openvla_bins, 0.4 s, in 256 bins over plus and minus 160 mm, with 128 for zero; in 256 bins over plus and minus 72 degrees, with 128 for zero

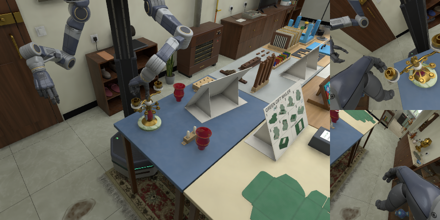R -546 -59 1051, 1 79 62, 56 51 -66, 60, tips 15 9 124, 24 84 125, 6 84 125, -10 40 66, -21 39 59. L -125 -77 1093, 0 78 63, 83 34 -43, 61, tips 15 -9 124, 23 -85 125, 6 -84 125, -10 -40 66, -21 -39 60. Base. Camera 917, 0 -78 -63

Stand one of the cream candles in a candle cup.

128 128 128 128 128 128 160 128 128 128 128 128 128 128 128 128 128 128 128 128 128 128 142 132 120 128 105 110 160 128 128 128 128 128 128 128 128 128 128 128 128 128 128 128 128 128 128
